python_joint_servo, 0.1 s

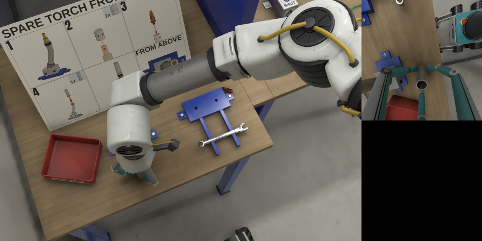R joints 75 -1 -121 67 -94 56 114, 436 123 22, -1 0 -100, -77 64 1, 19, tips 0 -15 199, 12 9 199, -15 9 199. Torso joints 484. Camera 183 125 980, 34 -14 -93, -35 -94 1
arm.servo_j([1.304, -0.017, -2.120, 1.177, -1.632, 0.973, 1.988])
arm.gripper.move(0.019)
arm.move_thumb(0.000, -0.015, 0.199)
arm.move_index(0.012, 0.009, 0.199)
arm.move_middle(-0.015, 0.009, 0.199)
torso.move(0.484)

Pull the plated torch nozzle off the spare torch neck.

arm.servo_j([1.294, -0.020, -2.123, 1.165, -1.638, 0.965, 1.986])
arm.gripper.move(0.004)
arm.move_thumb(0.000, -0.002, 0.195)
arm.move_index(-0.003, -0.001, 0.193)
arm.move_middle(0.001, 0.000, 0.193)
